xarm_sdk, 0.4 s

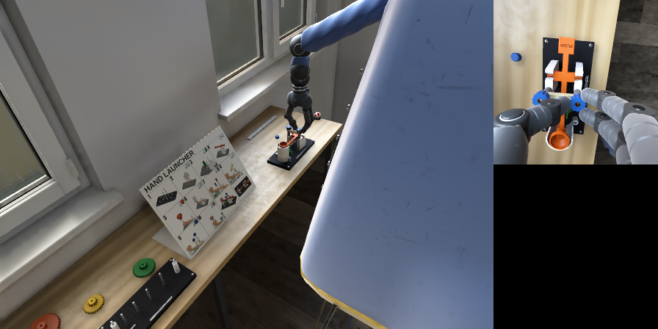R 613 -669 897, 0 1 -100, -100 -3 0, 12, tips 0 -18 176, 15 16 178, -15 16 178. Base. Camera 8 454 1701, 50 -61 -62, -81 -58 -8
arm.set_servo_cartesian([613.0, -669.4, 897.4, 180.0, 0.4, -88.4])
arm.set_gripper_position(66)
arm.move_thumb(0.0, -18.1, 176.4)
arm.move_index(15.2, 16.3, 177.8)
arm.move_middle(-15.2, 16.0, 178.3)
base.move(0.0, 0.0, 0.0)

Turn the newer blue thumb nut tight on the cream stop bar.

arm.set_servo_cartesian([612.6, -671.4, 897.0, 179.8, 0.4, -132.5])
arm.set_gripper_position(0)
arm.move_thumb(0.0, -9.7, 173.4)
arm.move_index(15.2, 10.2, 175.7)
arm.move_middle(-15.2, 7.1, 175.2)
